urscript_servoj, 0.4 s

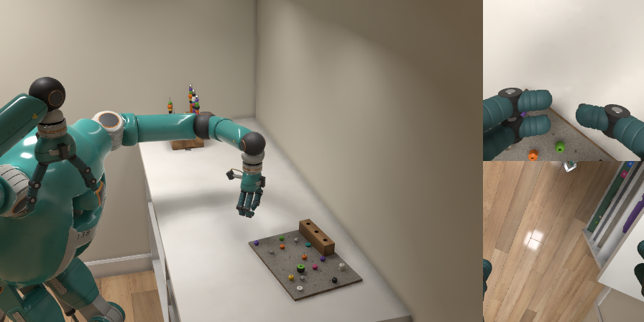R joints 170 100 -91 121 140 -116 4, 278 -284 1166, -1 0 -100, 47 88 0, 126, tips 0 -75 146, 12 74 147, -12 74 147. L joints 94 62 -54 88 -94 99 128, 567 232 881, -2 0 -100, 14 99 0, 19, tips 0 18 129, 12 -17 130, -12 -18 130. Torso joints 393. Base. Camera 1002 -1207 1772, -28 86 -43, 95 31 0
servoj([2.9700, 1.7409, -1.5958, 2.1154, 2.4411, -2.0168, 0.0675]) # right
rq_move(0) # right
set_thumb([0.000, -0.075, 0.146]) # right
set_index([0.012, 0.074, 0.147]) # right
set_middle([-0.012, 0.074, 0.147]) # right
servoj([1.6431, 1.0734, -0.9479, 1.5325, -1.6387, 1.7359, 2.2353]) # left
rq_move(217) # left
set_thumb([0.000, 0.018, 0.129]) # left
set_index([0.012, -0.017, 0.130]) # left
set_middle([-0.012, -0.018, 0.130]) # left
set_torso([0.393])
set_base([0.000, 0.000, 0.0000])

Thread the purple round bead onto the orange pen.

servoj([2.9706, 1.7405, -1.5955, 2.1157, 2.4425, -2.0161, 0.0688]) # right
servoj([1.6795, 0.8691, -1.0118, 1.3095, -1.7288, 1.6735, 2.2000]) # left
